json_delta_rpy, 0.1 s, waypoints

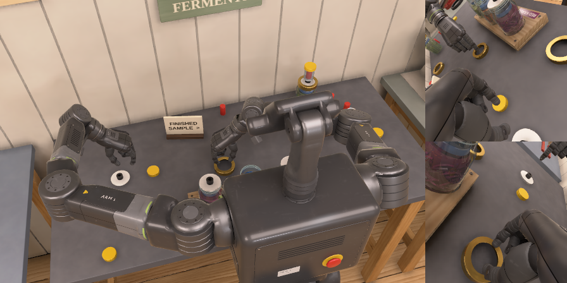R 435 59 42, -1 0 -100, 0 100 0, 16, tips 15 25 125, 15 69 126, 7 44 74, -10 40 66, -21 39 59. L 457 386 113, 0 -1 -100, 19 98 -1, 18, tips 15 -23 125, 16 -70 126, 6 -43 74, -10 -40 66, -21 -39 60. Base. Camera -426 250 1134, 65 -12 -75, -23 -97 -5

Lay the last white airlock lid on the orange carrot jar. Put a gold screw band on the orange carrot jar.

{"right": {"position": {"x": 0.2, "y": -0.2, "z": -0.4}, "rotation": {"roll": 0.2, "pitch": -0.1, "yaw": 0.0}, "grip": 0.18, "thumb": {"thumb_x": 0.1, "thumb_y": -0.2, "thumb_z": 0.0}, "index": {"index_x": -0.1, "index_y": -0.3, "index_z": 0.0}, "middle": {"middle_x": 0.0, "middle_y": 0.3, "middle_z": -1.3}, "ring": {"ring_x": -0.1, "ring_y": -0.8, "ring_z": -0.7}, "little": {"little_x": -0.2, "little_y": -0.1, "little_z": -1.6}}, "left": {"position": {"x": 15.7, "y": 20.9, "z": -22.3}, "rotation": {"roll": 0.4, "pitch": -0.4, "yaw": 1.8}, "thumb": {"thumb_x": 0.9, "thumb_y": -0.3, "thumb_z": -0.1}, "index": {"index_x": -0.1, "index_y": 0.0, "index_z": 0.0}, "middle": {"middle_x": -0.3, "middle_y": 0.0, "middle_z": 0.3}, "ring": {"ring_x": -0.1, "ring_y": -0.2, "ring_z": 0.1}, "little": {"little_x": 0.3, "little_y": 0.0, "little_z": 0.0}}, "base": {"forward": -0.1, "left": -0.3, "turn_left": 0.0}}
